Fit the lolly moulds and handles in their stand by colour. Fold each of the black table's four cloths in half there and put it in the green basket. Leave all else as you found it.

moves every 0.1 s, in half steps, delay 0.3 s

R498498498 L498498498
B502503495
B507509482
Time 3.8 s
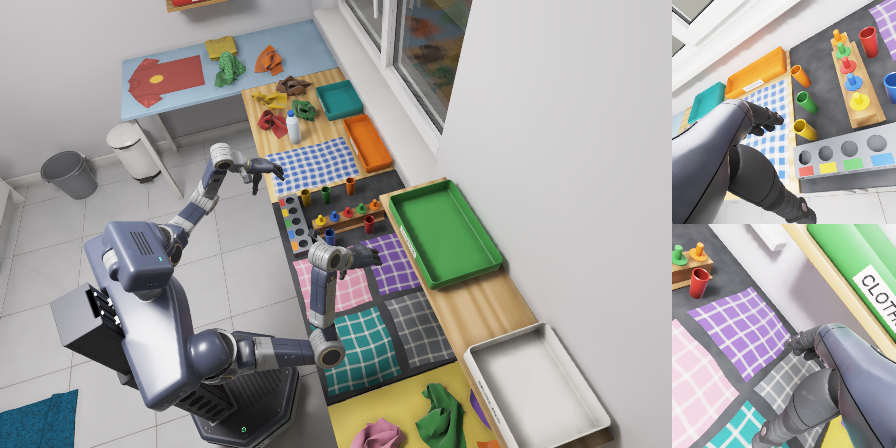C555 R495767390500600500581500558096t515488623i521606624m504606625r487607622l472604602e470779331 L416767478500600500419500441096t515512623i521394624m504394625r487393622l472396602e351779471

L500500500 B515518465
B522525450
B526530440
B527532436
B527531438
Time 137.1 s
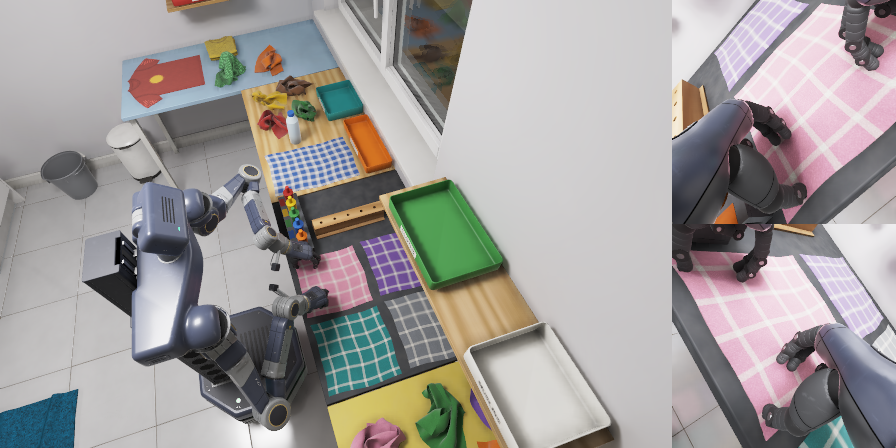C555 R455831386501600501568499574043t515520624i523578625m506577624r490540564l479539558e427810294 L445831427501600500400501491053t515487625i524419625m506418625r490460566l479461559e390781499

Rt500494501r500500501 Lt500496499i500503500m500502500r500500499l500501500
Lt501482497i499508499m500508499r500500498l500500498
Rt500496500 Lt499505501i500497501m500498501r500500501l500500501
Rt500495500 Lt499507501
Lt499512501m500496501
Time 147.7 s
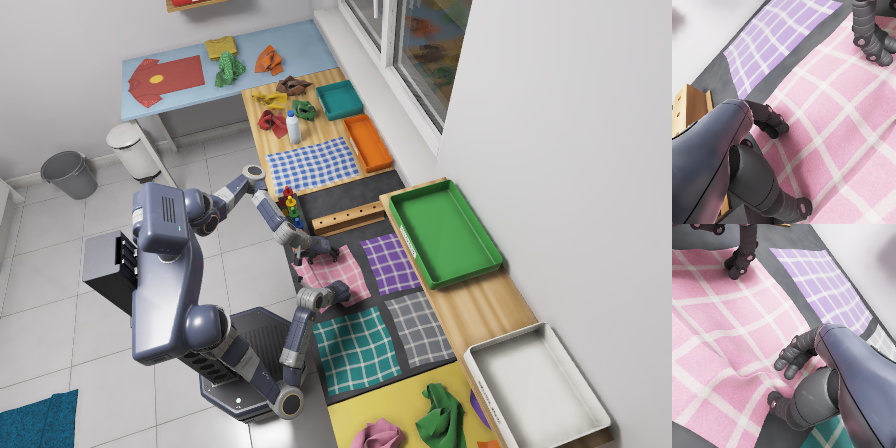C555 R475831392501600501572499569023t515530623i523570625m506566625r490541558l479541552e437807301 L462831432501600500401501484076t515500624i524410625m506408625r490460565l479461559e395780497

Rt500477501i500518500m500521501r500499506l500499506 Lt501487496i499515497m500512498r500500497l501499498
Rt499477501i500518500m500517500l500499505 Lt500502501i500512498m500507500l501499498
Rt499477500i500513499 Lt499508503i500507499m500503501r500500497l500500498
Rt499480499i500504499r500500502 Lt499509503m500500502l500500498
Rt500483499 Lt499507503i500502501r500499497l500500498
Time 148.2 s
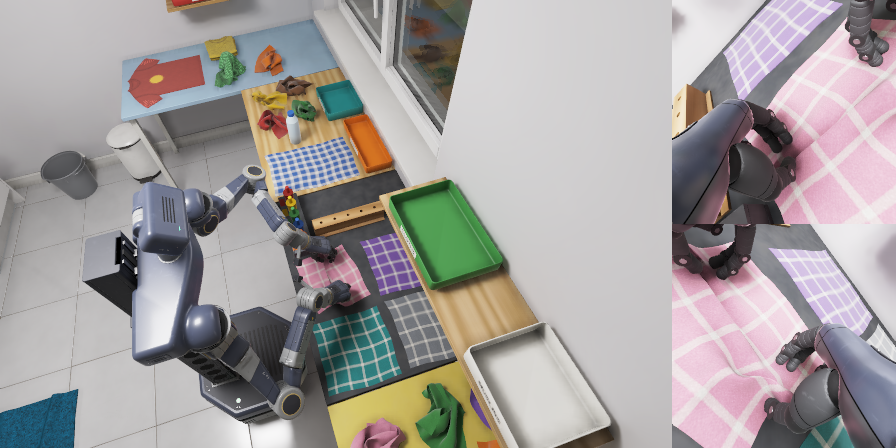C555 R475831392501600501572499569047t516520624i524582626m506582626r490540563l479539557e438807301 L462831432501600500401501484012t517458619i523429624m506432622r490459561l479460555e395780497

Rt500487498i500498500 Lt499505502
Lt499505502m500500501r500499500
Rt501507501i500495501m500496500 Lr500500502l500500502
Rt501524501i499490500m500490499r500501498l501501498 Lr500500503l500501503
Rt502538498i499484499m500484498r500500497 Li501502500r500500503
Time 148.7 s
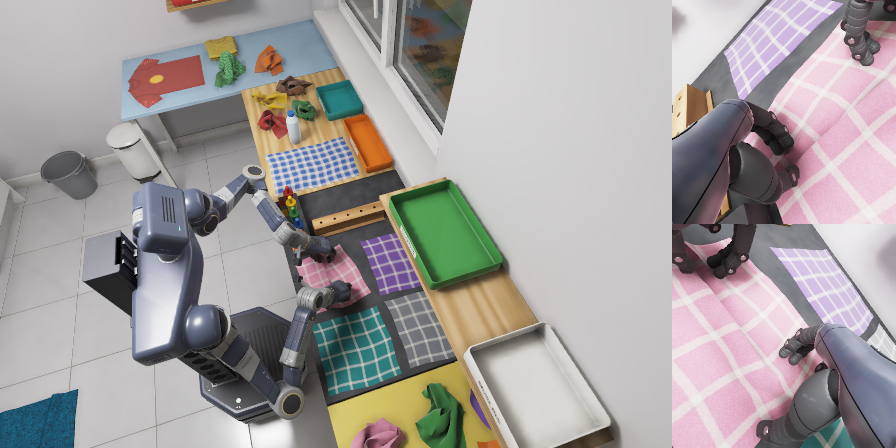C555 R475831392501600500572499569075t515498623i524589625m506589625r490540566l478539559e438807301 L462831432501600500401501484020t516467623i523431625m506433624r490459557l479459552e395780497

Rt502541495i499484498m500484497l501501497 Lr500500503l501501502
Rt500497500i501509500m500509501r500500502l500500502 Lr500501503l501500502
Rt499478501m500514502r500500502l500499502
Rt499471502i501518501r500500502 Lt500501500l500500502
Rt499476500r500500501l500500501 Lr500500501
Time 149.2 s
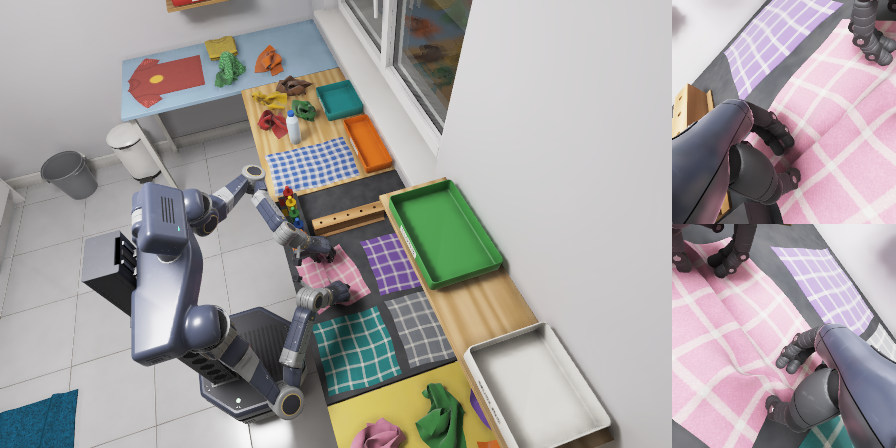C555 R475831391500600500572500569026t516531622i523572624m506573623r490540563l479540557e438807301 L462831433501600500401501484023t515470624i524431626m506433625r490459562l479460556e395780497

Rt500480499i500502500
Rt500483498i500499500 Li500501500
hold
Rt500494499 Lr500500501
Rt500502500
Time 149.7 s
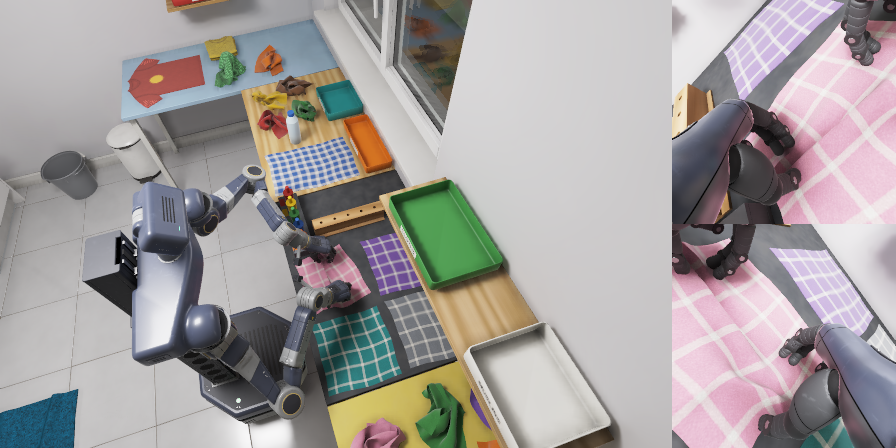C555 R475831392501600500572499569071t515503624i524589625m506588625r490540566l479539560e438807301 L462831433501600500401501484023t515471624i524432626m506433625r490460564l479460558e395780497

Rt500509501
Rt500511501
Rt500510501m500499501 Lt500495499i500504499m500503499r500500499
Rt500509501 Lt501488497i499508498m500506498r500500497l500500498
Rt500509501 Lt501482495i499511497m500509497
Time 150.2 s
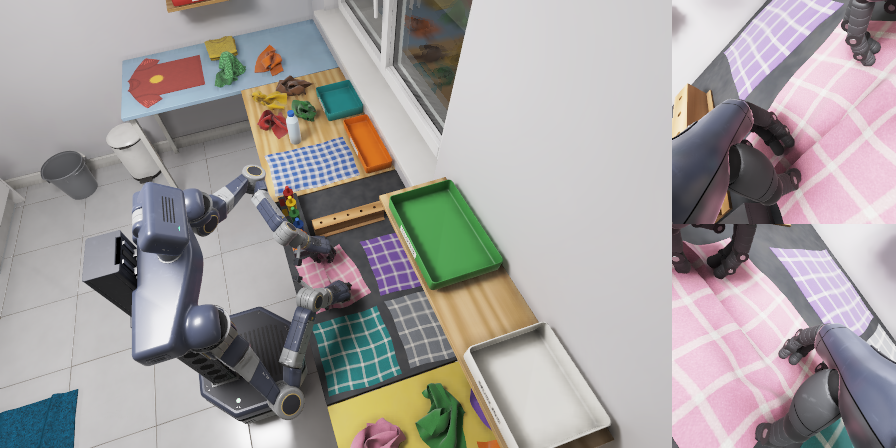C555 R475831391501600501572499569075t515498623i524588625m506589625r490540566l479539560e437807301 L462831433501600500401501484024t515471624i524431626m506433625r490460565l479460558e395780497

Rm500498500 Lt501487496i499509498m500506498r500500497l501500498
Rt501508500 Lt500496499i500504499m500502500r500500497l501499498
Lt500503502i500501501m500499502l501499498
Rt501508500m500497500 Lt500506503i500500501m500498502r500500497l500500498
Lr499499498l500500498
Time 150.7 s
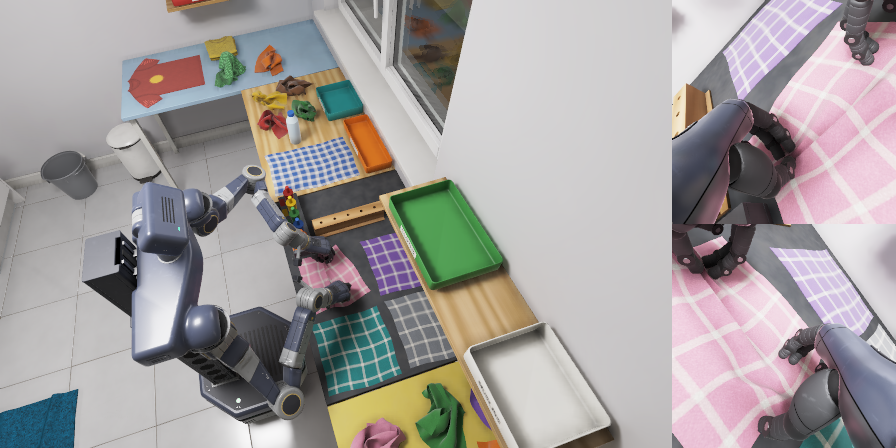C555 R475831391501600501572499569069t515504624i524588625m506589625r490540566l479539560e438807301 L462831432501600500401501484002t516457620i523439624m506441622r491460561l479460556e395780497

Lm500500501
Lt499504501r499499500l500499500
Lr500500502l500500502
Lr500500503
Lt499504501r500500503l501501503
Rt501505501m499497500 Lr500500503
Lm500499500
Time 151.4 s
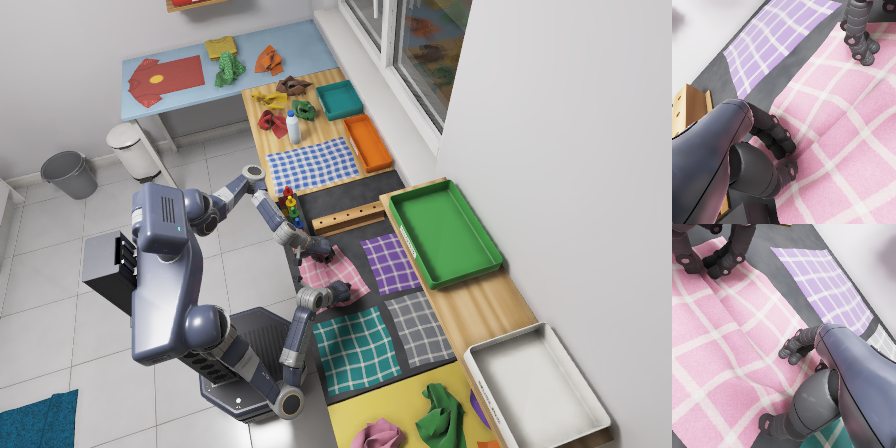C555 R475831391501600500572499569067t515506624i524588625m507588625r490540566l479539560e438807301 L462831432501600500401501485008t516462623i523439625m506440625r490459560l478459554e395780497

Ll500500501
Rm500499500 Lt500503501i501499501r500500501
Ll500500501
Rm500501500 Lr500500501
hold
Rt501504500
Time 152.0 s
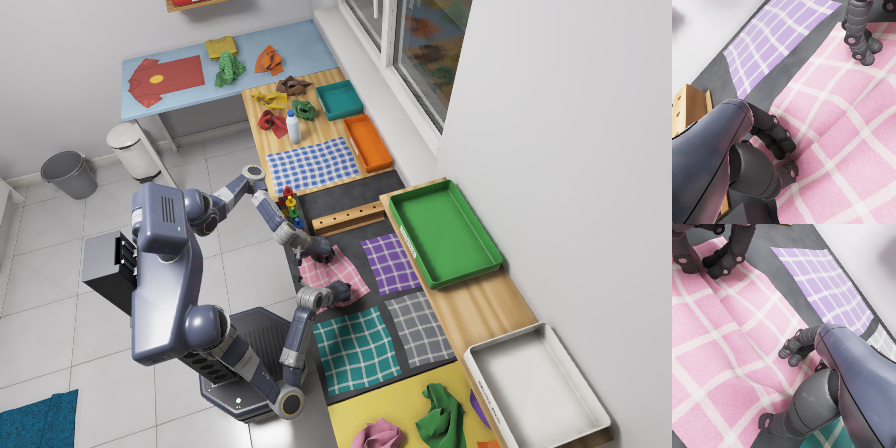C555 R475831391500600500572500569066t515506625i524588625m506586625r490540566l479539560e438807301 L462831432501600500401501484010t515465623i523439625m506439625r490459563l479460557e395780497

Rm500501500
hold
Rt500503500m501502500 Lr500500501
hold
Ll500501501
Rm500502500
hold
Rt501502500
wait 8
Rt501502500
Rm499500500
hold
Rt501501500
hold
hold
Rm501500500
hold
hold
hold
Rt500501500m500499500
hold
hold
Lt500502500i500498500
Lt500504501m500498501r500500501
Lt500505501i500497501l501500501
Lt500505501i500497501m500497501
Lt500506501i500497501
Rm500500501 Lt500506501i501496501
Lt500506501m501497501
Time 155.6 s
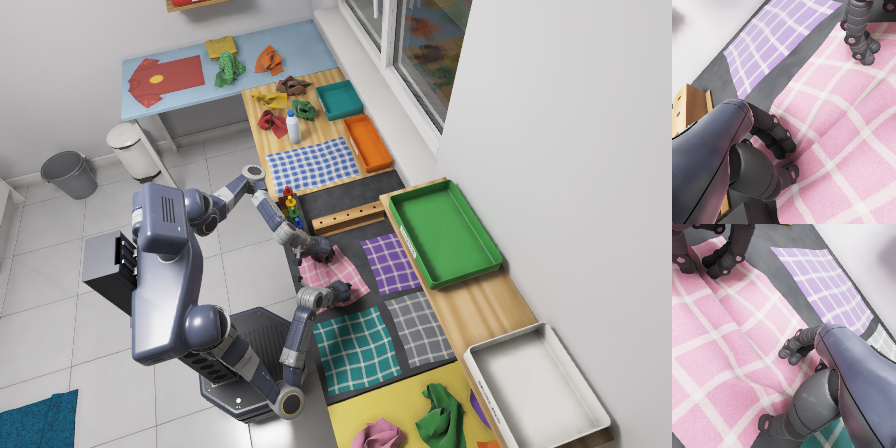C555 R475831391500600500572499569067t515505624i524588625m506588625r490540566l479539560e438807301 L462831432501600500401501484012t515466624i523439625m506439625r490459566l479461559e395780497

Lt500506501i501495501m501497500
hold
Lt500506501
Li501495501
Rt500502501 Lm500501500
hold
Li501495501
Rm500500499 Lt499505501
Rt500501500
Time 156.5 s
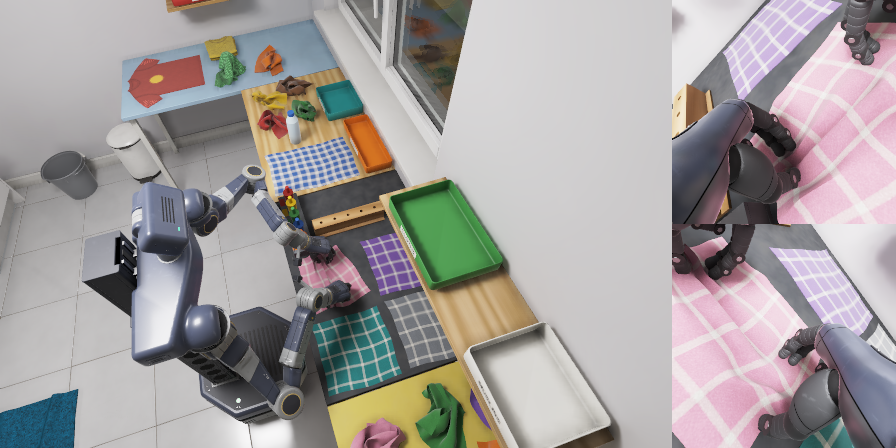C555 R475831391501600501572499569067t515506625i524588625m506588626r490540566l479539560e438807301 L462831432501600500401501485019t515470624i524437625m507435625r490459566l479461560e395780497

Li500495501
hold
Lt500505502
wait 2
Lt500506501
Li501500500
hold
Rt500500499 Li500501500
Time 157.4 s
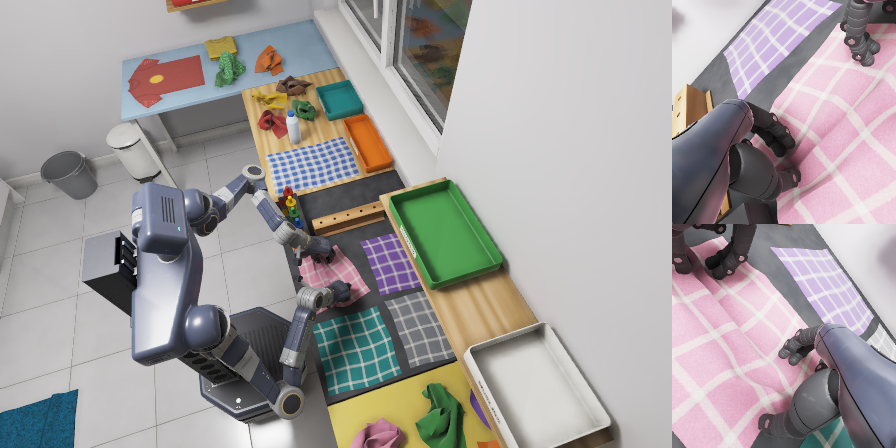C555 R475831391500600500572500569067t515506624i524588625m506588625r490540566l479539560e438807301 L462831432501600500401501484021t515471625i524434626m507436625r490459566l479461560e395780497

Li500501500
Lt500505500i499502500
hold
Li500502499
Li500503499
Rt500501501m500501501
Lt501493498i499505499m499503499r500500499l500500499
Lt501484495i499508498m499507497r500500497l500500498
Lt502476492i498511497m499511496l501500497
Lt502481494m500508497r500500497
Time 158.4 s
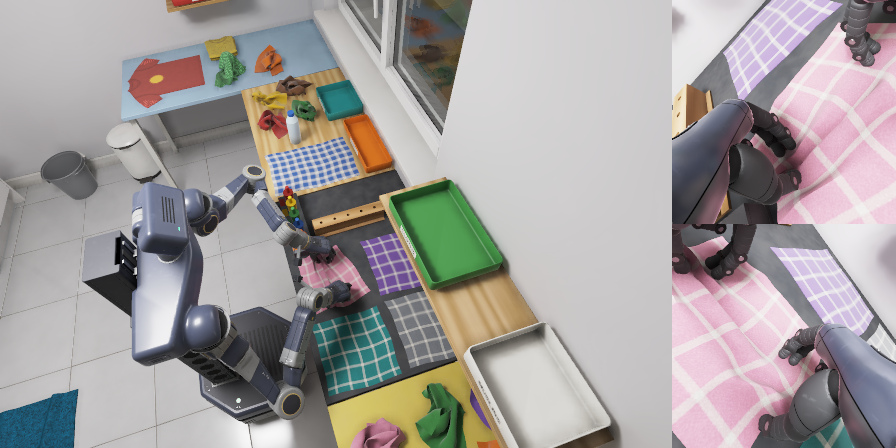C555 R475831391501600500572499569068t515505624i524588625m506588625r490540566l479539560e438807301 L462831432501600500401501484021t515472624i524436625m507436625r490459566l479461560e395780497

Lt501492498i499506498m500504499r500500497l501499497
Lt500499500i500503499m500501500
Lt500502501i500502500m500500501r500500497l500500498
Lt499504502r500500497l500500498
Lt499505502i500501501m500499501l500500498
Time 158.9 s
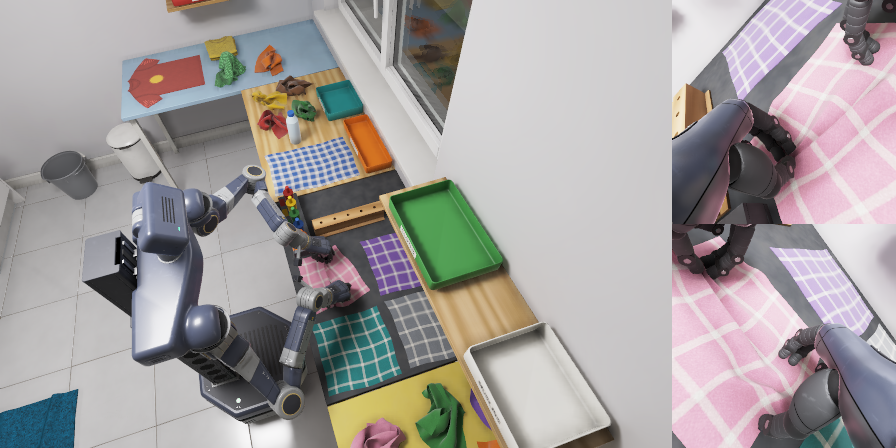C555 R475831391500600500572499569067t515506625i524588625m506588626r490540566l479539560e438807301 L462831432501600500401501485000t516457620i523442624m506443623r490459562l479461556e395780497

Lr500499498l500499499
Rm500501500 Lt500504502r499499500
Lr499499502l500500502
Rt501500500 Lt500503501m500500501r500500503
Lr500500503l500500503
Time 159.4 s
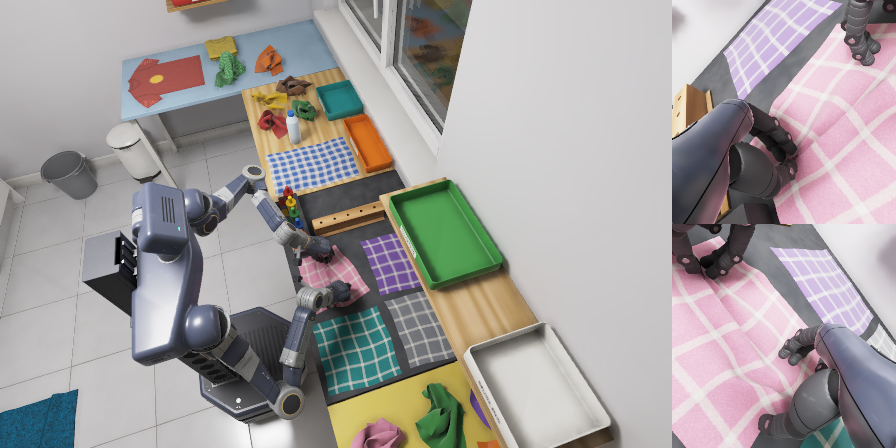C555 R475831391501600500572499569067t515506625i524588625m506588626r490540566l479539560e438807301 L462831432501600500401501484004t516461622i523442625m506442624r490459558l479460553e395780497

Lr500501503
Ll501500502
Lt499504501
Lr500500501
Lr500500501l500500501
Li500499500m500499500r500500501
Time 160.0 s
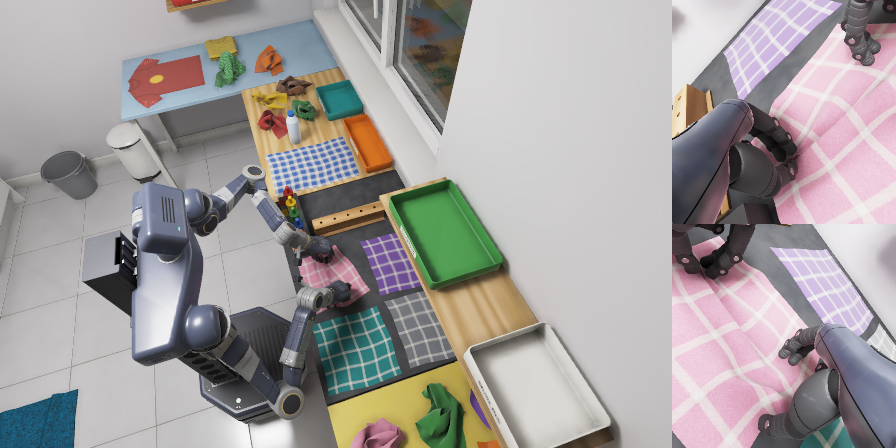C555 R475831391501600500572499569067t515505624i524588625m506588625r490540566l479539560e438807301 L462831432501600500401501484004t516462623i523443625m506442625r490460563l479460557e395780497

Lt500505501i500498500m500498500r500500502l500500501
Lt500506501i500496500m500497500r500500502l500500501
Rm500502499 Ll500500501
Lt499507502i501496501m500497501
Lt499507502l500501501
Rm500499500 Lt499507502i501497501
Lt500507502i501497501
Lt500506502m501498501
Rm500499501 Li501497501l501500500
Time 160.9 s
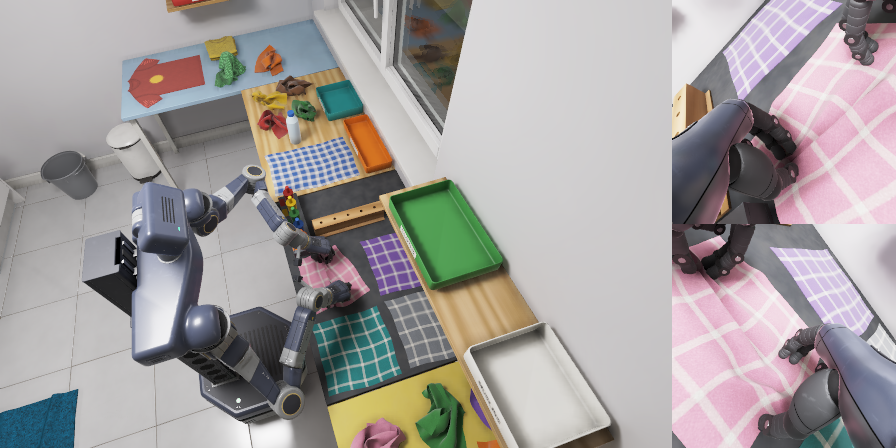C555 R475831391500600500572499569068t515506624i524588625m506590625r490540566l479539560e438807301 L462831432501600500401501485010t515465623i523440625m506439625r490460566l478460559e395780497

Li500497501
Lt500506501
hold
hold
Lt500506501
Lm499499500
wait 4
Lm501500500
Rm500500499
Rt500501500
Lm500501500
Lt500505500i500499500
Rm500500501
hold
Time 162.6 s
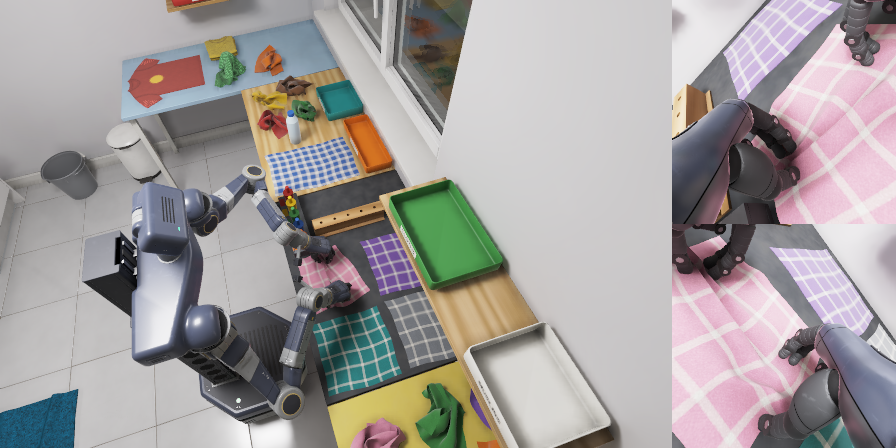C555 R475831391500600500572500569067t515506624i524588625m506588625r490540566l479539560e438807301 L462831432501600500401501485015t515468625i524438626m507438625r490460566l479461559e395780497

hold
Lt501493498i500503499m499504498r500500499l500500499
Lt502484496i499507498m499508497r500500497l500500498
Lt503476492i498511496m499511495l501500497
Lt502480492i498512496r500500497
Lt501489496i499507498m500505498r500500497l501499497
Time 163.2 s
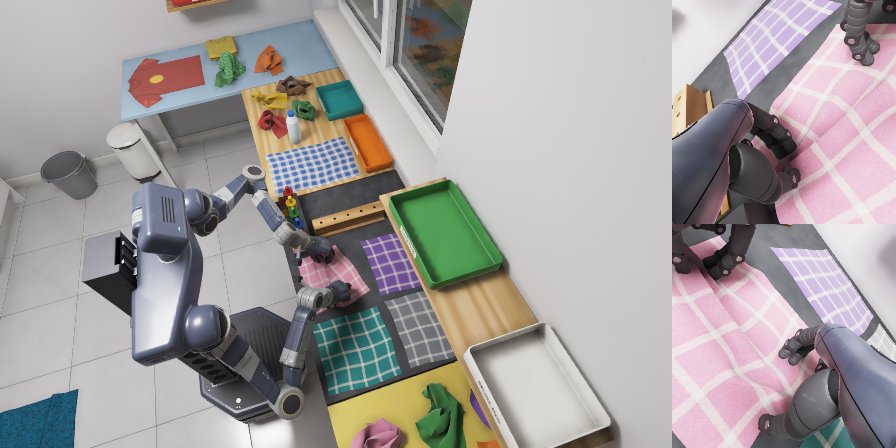C555 R475831391501600500572499569067t515506624i524588625m506588625r490540566l479539560e438807301 L462831432501600500401501485013t515468624i524439625m506440624r490460565l479461559e395780497

Lt500495498i500504499m500503499
Lt500499500i500502500m500502500r500500497l500500498
Lt500501501m500501500r500500497l500500498
Lt499502501i500501500l500500498
Lt499503501i500500501m500500501r500499498l500499499
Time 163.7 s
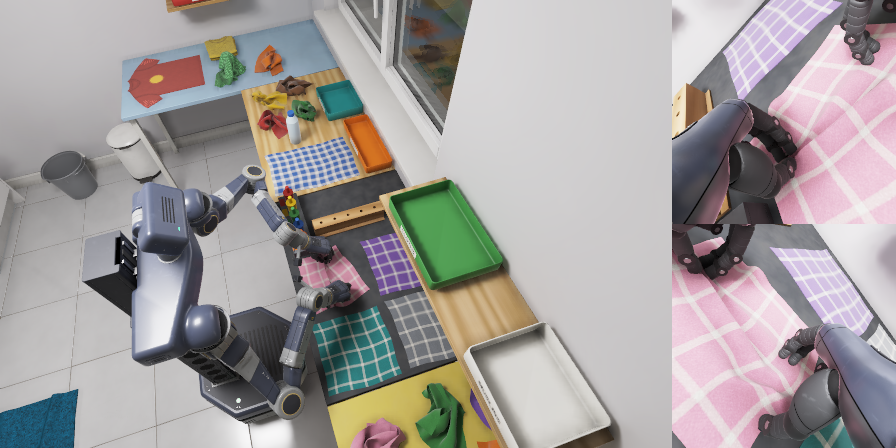C555 R475831391501600500572499569067t515505624i524588625m506588625r490540566l479539560e438807301 L462831432501600500401501484000t516459621i523443624m506444623r490460561l479460555e395780497

Lt499504502r500498500
Li500499501m500499501r500499501l500500501
Li500499500r500500503l500500502
Lm500501500l500501503
Lr500500503
Lm500501500l501500502
Lt500503501r500500502
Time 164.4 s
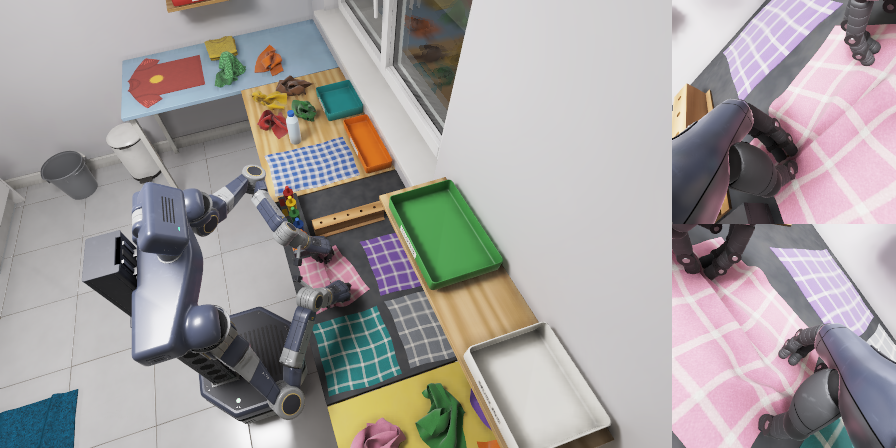C555 R475831391501600500572499569067t515505624i524588625m506588625r490540566l479539560e438807301 L462831432501600500401501484003t516461623i523444625m506443625r490459559l479460554e395780497

Ll500500502
Rm499501499 Lr500501502
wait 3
Rm501499501 Lm500499500
Lt500504501i500499500r500500501l501500501
Li500498500m500498500r500500502
Ll500500501
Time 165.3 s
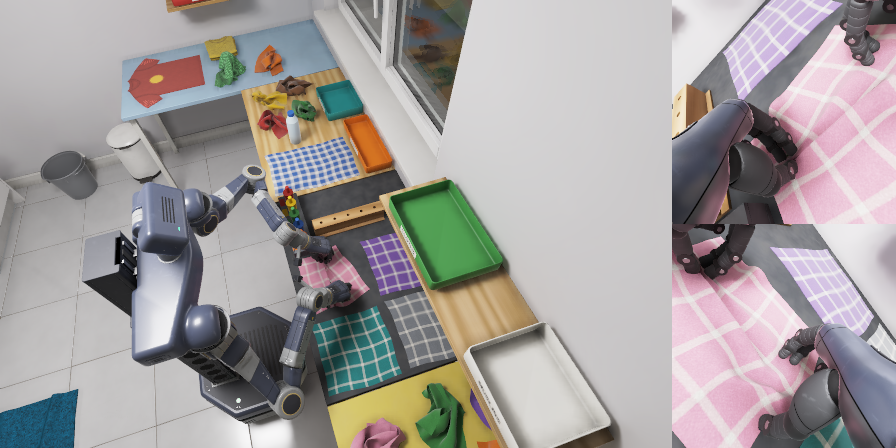C555 R475831391500600500572500569068t515506624i524588625m506589625r490540566l479539560e438807301 L462831432501600500401501484003t515461623i523443625m506443625r490460564l478461558e395780497

Lt499505502i501498501m500498501
Lt499506502i501498501
Lt499507502
Lt499508502
Lt499508501i500498501m501499500
hold
Lt500508501
Lt500505501
hold
Lt500502501
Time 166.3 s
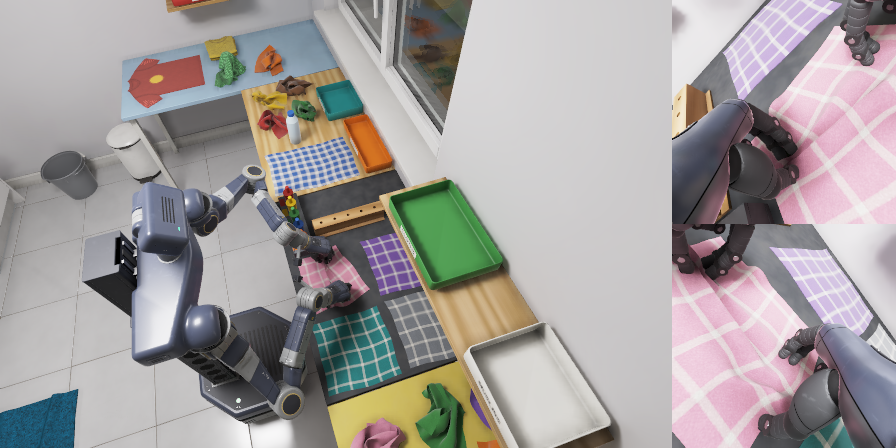C555 R475831391501600500572499569068t515505624i524588625m506588625r490540566l479539560e438807301 L462831432501600500401501485011t514467624i524442625m507441625r490460566l478461559e395780497

Li501497501
hold
Lt501501501i501497500
Rt500500501 Lm499500500
hold
Lt501501500i499500500
Li499502500
Lt501500500
Rt500500499
Lt501499500
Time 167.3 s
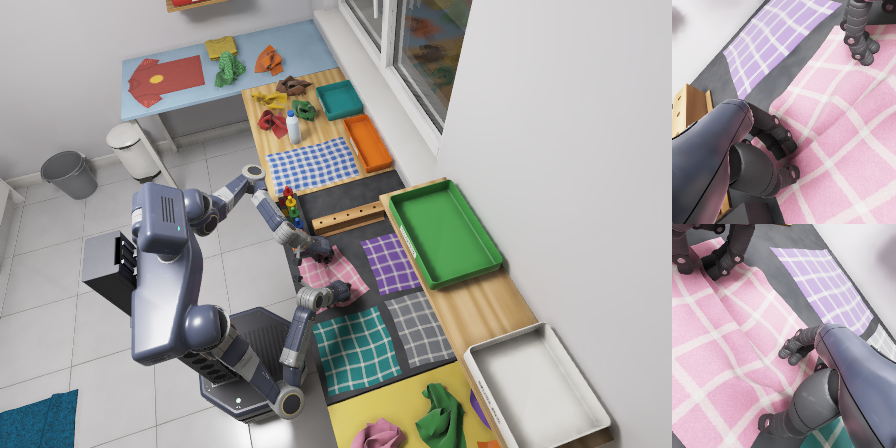C555 R475831391500600500572500569067t515506625i524588625m506588625r490540566l479539560e438807301 L462831432501600500401501485012t515467625i524440626m506441625r490460566l478461559e395780497

Li500502500
Lt501499499i500502499
Lt501498499
Li500502499
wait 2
Lt501493498i499502499m500503499r500500499
Lt501487496i499505498m500506497r500500497l501500497
Lt502483495i499506498m500508497
Lt501486495i499506498m500507497r500500497
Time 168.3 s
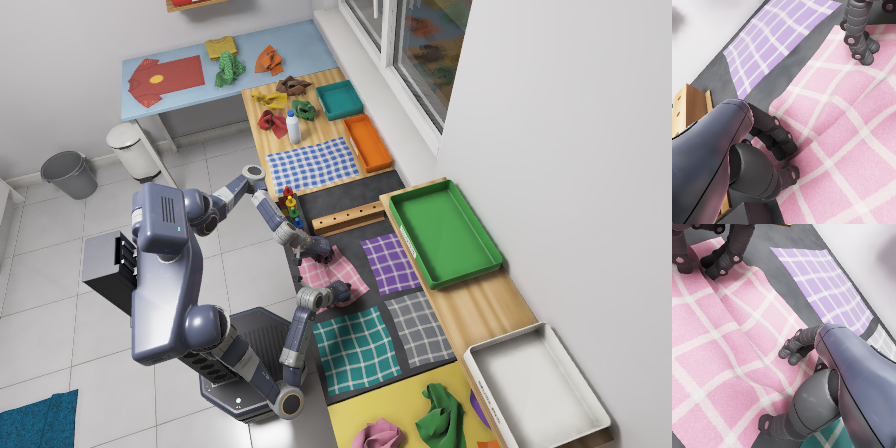C555 R475831391501600500572499569068t515505624i524588625m506588625r490540566l479539560e438807301 L462831432501600500401501485011t515467624i524442625m506440625r490460566l478461559e395780497

Rm499501500 Lr500500497l500500498
Lt501492497i499505499m500504498l500500498
Lt501495499i499503500m500503499r500500497l500500498
Rt501501501 Lt500498500i500502500m500502500r499500497l501499498
Lt500499500l500499498
Lt500500501i500501500m500502500r499499498
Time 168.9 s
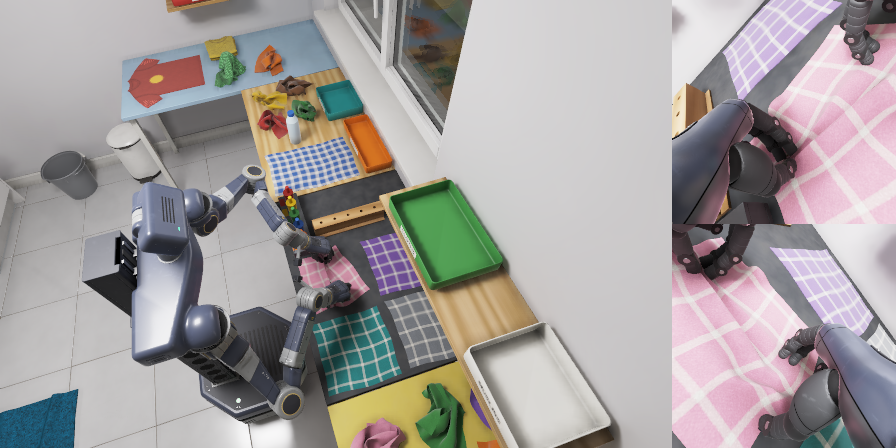C555 R475831391501600500572499569068t515505624i524588625m506588625r490540566l479539560e438807301 L462831432501600500401501485001t516459622i523444625m506444624r491460561l479461555e395780497

Rm501500500 Lt500501500m500501500r500498500
Ll500500501
Lt500501500r500499502l501500502
Lr500500503l501501503
Lt500501501r500501503
Lr500501503l500501502
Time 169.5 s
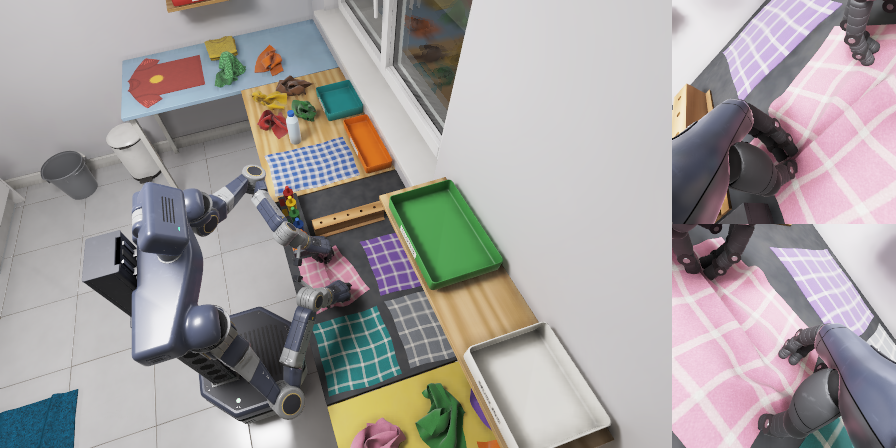C555 R475831391500600500572500569067t515506625i524588625m506589625r490540566l479539560e438807301 L462831432501600500401501485002t515461623i523444625m507444625r490458559l479460554e395780497

Li500499500l500500502
Rt500500499
Lr500500501
hold
Lr500500501l500500501
Lt500502500r500500502
Rm500499500 Lt500503501m499500500l500500502
hold
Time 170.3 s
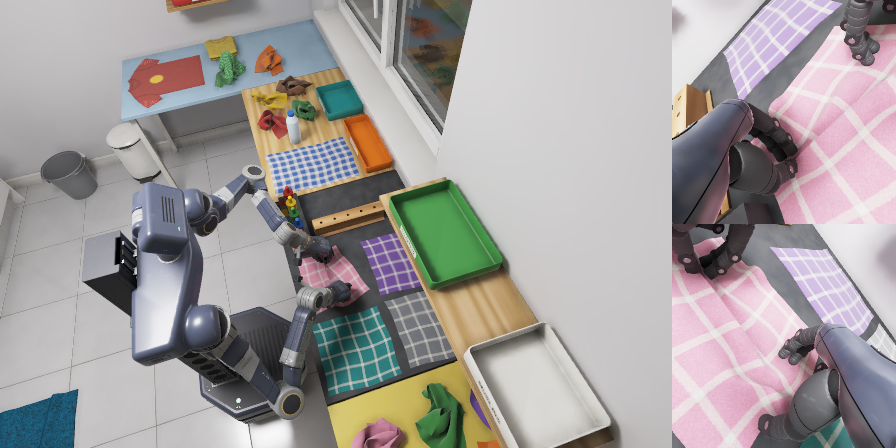C555 R475831391501600500572499569068t515505624i524588625m507589625r490540566l479539560e438807301 L462831432501600500401501485002t515460624i523444625m507443625r490459564l479460558e395780497

Rt500501501
Lt500503501
Lt500504501i501500501m501500500
hold
Lt499505502
hold
Lt499504501
Li500499500
hold
Lt499505501i500498500
hold
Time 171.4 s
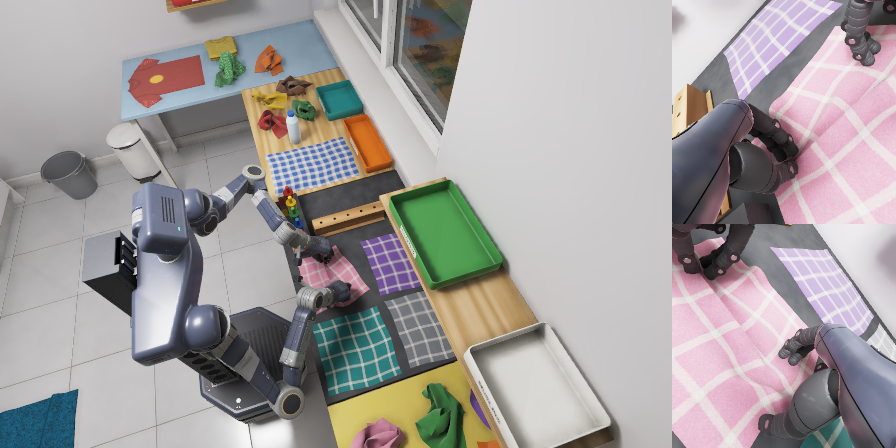C555 R475831391500600500572500569067t515506625i524588625m506588625r490540566l479539560e438807301 L462831432501600500401501484003t515462624i524444625m507443625r490459566l479460560e395780497

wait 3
Lt500506501
Lm499500500
Rt501500499
hold
hold
Lt501500500i500501500m500501500
Lt501492498i499504499m500504499r500500498l500500498
Rm500501500 Lt502486495i499507498m500507497r500500497
Rt500501501 Ll501500497
Lt501491497i499505498m500505498r500500497
